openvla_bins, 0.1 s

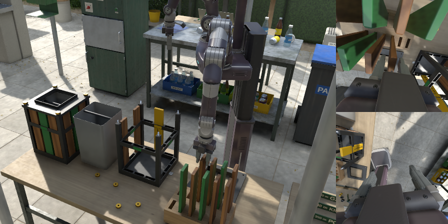R 7 -426 2078, -2 86 51, -1 -51 86, 94. L 165 232 1549, -2 85 52, -90 -24 36, 37. Base. Camera 1323, 2 -86 -51

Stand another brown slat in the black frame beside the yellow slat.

128 128 128 128 128 128 255 128 132 130 128 128 128 101 128 128 128
